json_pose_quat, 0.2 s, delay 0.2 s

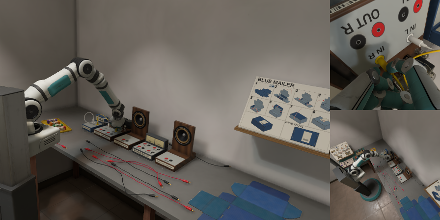R 761 -88 72, 53 33 -79, 85 -12 52, 23, tips 0 23 110, 11 2 144, -16 -18 82, -3 11 144, -16 -5 147. Base. Camera -771 -934 787, 91 29 -30, 33 -94 9
{"arm": {"position": [0.761, -0.088, 0.072], "rotation": [0.069, 0.677, 0.659, 0.320], "gripper": 0.023, "thumb": [0.000, 0.023, 0.110], "index": [0.011, 0.002, 0.144], "middle": [-0.016, -0.018, 0.082], "ring": [-0.003, 0.011, 0.144], "little": [-0.016, -0.005, 0.147]}, "base": [0.000, 0.000, 0.000]}

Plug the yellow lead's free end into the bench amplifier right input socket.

{"arm": {"position": [0.766, -0.084, 0.075], "rotation": [0.066, 0.680, 0.660, 0.314], "gripper": 0.019, "thumb": [0.000, 0.028, 0.100], "index": [-0.004, 0.002, 0.136], "middle": [-0.012, -0.017, 0.093], "ring": [0.002, -0.003, 0.136], "little": [-0.015, -0.005, 0.147]}}
